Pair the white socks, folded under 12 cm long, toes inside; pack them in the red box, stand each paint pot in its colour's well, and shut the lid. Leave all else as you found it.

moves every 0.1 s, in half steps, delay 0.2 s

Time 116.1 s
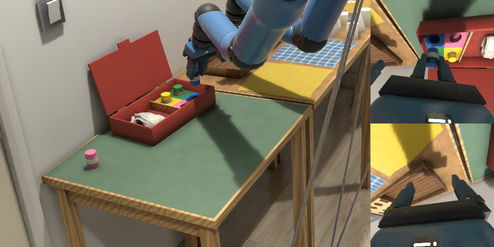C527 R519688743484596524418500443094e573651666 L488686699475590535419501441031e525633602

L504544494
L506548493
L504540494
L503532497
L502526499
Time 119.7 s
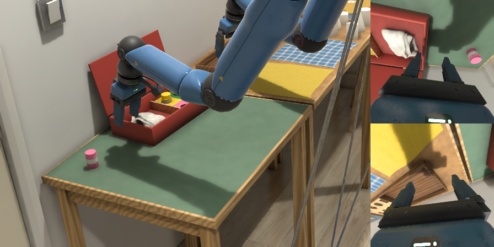C527 R519688744483596524418500443094e573651666 L436692641478595520438502421053e505645574

L431502424497488497503
L444502438497492497500
L458498455497494499500
L478500475
hold
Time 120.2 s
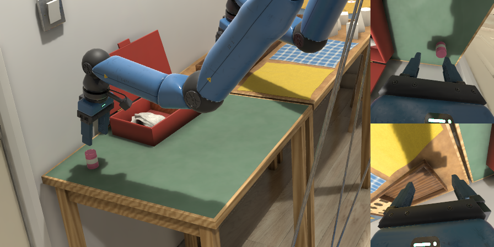C527 R519688744483596524418500443094e573651666 L416693621479597514446501416056e495642569

L500498500
hold
L502504499499500498494
L501524497
L501544497500500500488
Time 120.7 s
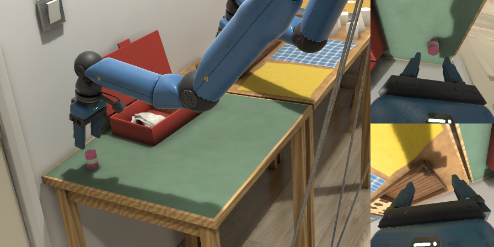C527 R519688744483596524418500443094e573651666 L413693618479597513447500415056e493641568

L503550497
L503544497
L502524499
L500506500
hold
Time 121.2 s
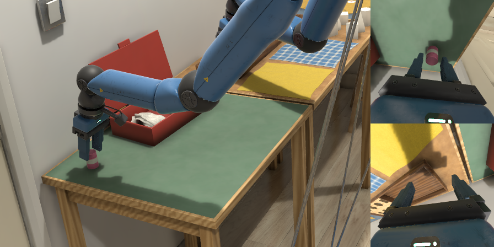C527 R519688744484596524418500443094e573651666 L414703617480597513447500415044e494641568

L500500500500500500480
hold
hold
L502498499
hold
hold
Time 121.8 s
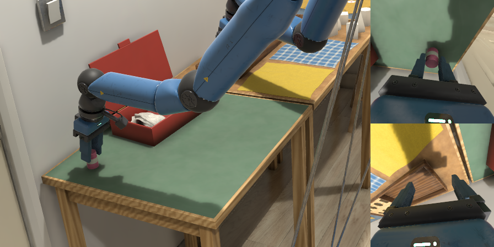C527 R519688744484596524418500443094e573651666 L414704617480597513447500415031e493641568

L500498500500500500491
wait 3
L500472500
L500444500
L505422506
L514416516
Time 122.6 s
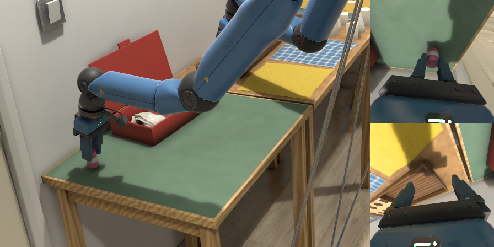C527 R519688744484596524418500443094e573651666 L414702617480597513447500415031e494641568

L534440537500508500500
L555472559500518500500
L567492571500520500500
L568498573500518500500
L568500573500518500500
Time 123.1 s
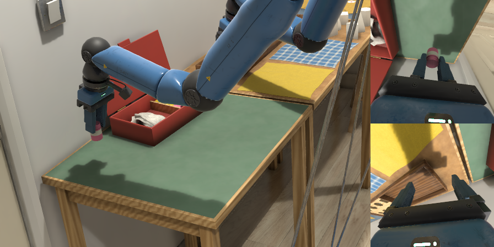C527 R519688744484596524418500443094e573651666 L421685625480597514442500419031e497642571

L569500572500520500500
L569500572500520500500
L568500573500518500500
L568500573502518499500
L568500573501518497500
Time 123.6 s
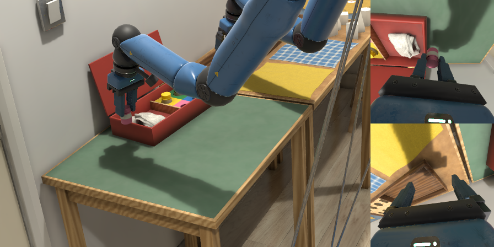C527 R519688744484596524418500443094e573651666 L440685645483597517428499431031e504643578

L568500573500518500500
L568500573500518500500
L569500572502518499500
L569500572502518499500
L567500571500518500500
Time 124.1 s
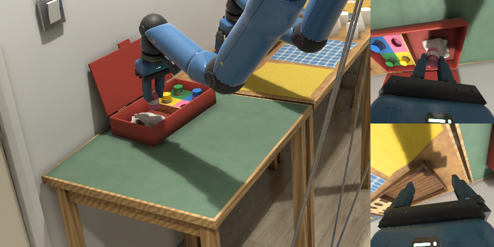C527 R519688744484596524418500443094e573651666 L459686665486597520417500444031e510640587

L563500568500518500500
L553498555502514499500
L538498540502510499500
L521498521500506500500
hold
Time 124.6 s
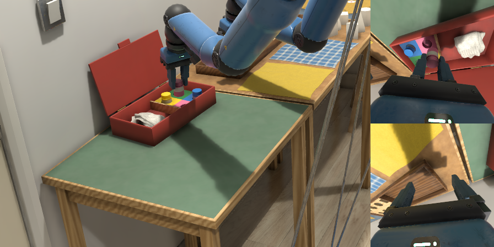C527 R519688744484596524418500443094e573651666 L476686684490597522409500458031e515633598

hold
hold
hold
hold
L499522498
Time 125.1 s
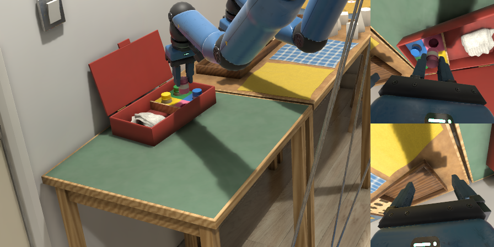C527 R519688744484596524418500443094e573651666 L479686686491597522408500460031e516631600

L500544496
L500548496
L501540497
L501532497
L501528497
